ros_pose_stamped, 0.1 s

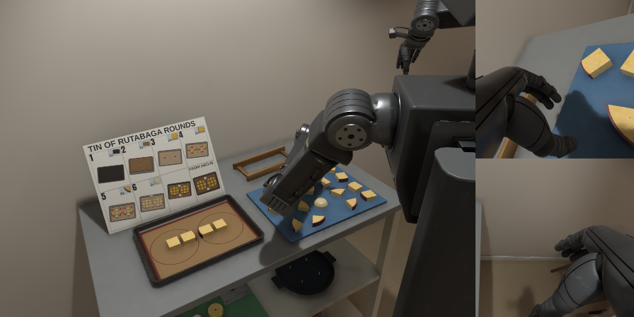R 568 21 430, 0 0 -100, 100 0 0, 81, tips 13 -10 103, 18 89 104, 3 90 105, -11 90 102, -24 88 86. L 540 284 74, -1 1 -100, -100 -5 1, 45, tips 13 -11 105, 20 -68 105, 6 -68 105, -9 -34 56, -18 -33 50. Base. Camera -582 280 781, 83 21 -51, 21 -98 -6
right_pose: {position: {x: 0.5683, y: 0.0211, z: 0.4295}, orientation: {x: 0.707, y: 0.707, z: -0.001, w: 0.000}}
right_gripper: {position: 0.0806}
right_thumb: {thumb_x: 0.0125, thumb_y: -0.0104, thumb_z: 0.1033}
right_index: {index_x: 0.0177, index_y: 0.0890, index_z: 0.1043}
right_middle: {middle_x: 0.0033, middle_y: 0.0896, middle_z: 0.1053}
right_ring: {ring_x: -0.0105, ring_y: 0.0899, ring_z: 0.1022}
right_little: {little_x: -0.0237, little_y: 0.0878, little_z: 0.0858}
left_pose: {position: {x: 0.5395, y: 0.2840, z: 0.0743}, orientation: {x: 0.724, y: -0.690, z: -0.005, w: 0.001}}
left_gripper: {position: 0.0447}
left_thumb: {thumb_x: 0.0128, thumb_y: -0.0109, thumb_z: 0.1047}
left_index: {index_x: 0.0198, index_y: -0.0683, index_z: 0.1055}
left_middle: {middle_x: 0.0055, middle_y: -0.0682, middle_z: 0.1054}
left_ring: {ring_x: -0.0085, ring_y: -0.0340, ring_z: 0.0556}
left_little: {little_x: -0.0180, little_y: -0.0328, little_z: 0.0500}
base: {forward: 0.0000, left: 0.0000, turn_left: 0.000}

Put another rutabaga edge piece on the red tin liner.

right_pose: {position: {x: 0.5683, y: 0.0211, z: 0.4294}, orientation: {x: 0.707, y: 0.707, z: -0.002, w: 0.000}}
left_pose: {position: {x: 0.5898, y: 0.2362, z: 0.0682}, orientation: {x: 0.693, y: -0.721, z: -0.001, w: -0.001}}
left_gripper: {position: 0.0448}
left_thumb: {thumb_x: 0.0130, thumb_y: -0.0109, thumb_z: 0.1047}
left_index: {index_x: 0.0198, index_y: -0.0681, index_z: 0.1055}
left_middle: {middle_x: 0.0055, middle_y: -0.0684, middle_z: 0.1054}
left_ring: {ring_x: -0.0086, ring_y: -0.0341, ring_z: 0.0558}
left_little: {little_x: -0.0175, little_y: -0.0329, little_z: 0.0493}
base: {forward: -0.0002, left: -0.0001, turn_left: 0.000}
